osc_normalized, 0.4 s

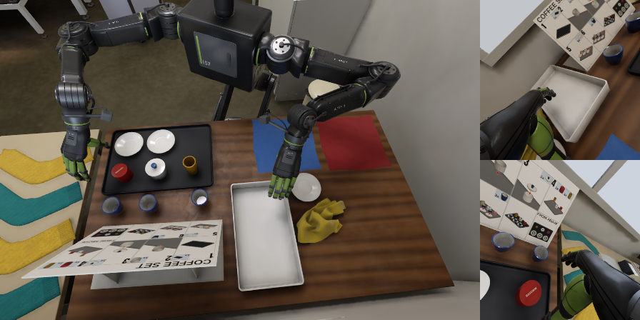R 598 -195 152, 1 0 -100, 99 14 1, 96, tips 15 -15 121, 21 109 122, 4 109 124, -13 110 120, -28 108 100. L 378 361 113, 1 0 -100, -99 -12 -1, 96, tips 15 28 114, 21 -122 114, 4 -122 115, -13 -122 111, -28 -117 92. Base. Camera 690 359 802, -41 -18 -90, -42 91 1

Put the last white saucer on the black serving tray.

[0.000, 0.000, 0.000, 0.000, 0.000, 0.000, -1.00, 0.000, 0.000, 0.000, 0.000, 0.000, 0.000, 0.000, 0.000, 0.000, 0.000, 0.000, 0.000, 0.000, 0.000, 0.000, -0.171, 0.429, -0.077, 0.004, -0.008, 0.087, -1.00, 0.000, 0.000, 0.000, 0.000, 0.000, 0.000, 0.000, 0.000, 0.000, 0.000, 0.000, 0.000, 0.000, 0.000, 0.000, 0.000, 0.000, 0.000]
